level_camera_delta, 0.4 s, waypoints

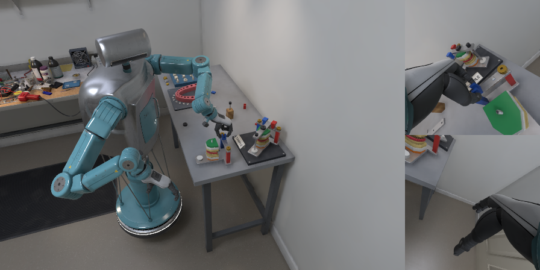R -197 851 640, -9 100 2, 98 9 -17, 96, tips 15 -12 123, 21 106 124, 4 106 125. L 76 839 979, 0 100 0, -98 0 -21, 13, tips 14 -28 124, 15 -67 125, 7 -45 63. Base. Camera 963, -2 65 76, 100 4 0

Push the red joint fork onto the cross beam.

R500500500 L501476504500499500506t501505500i500496500m499501511
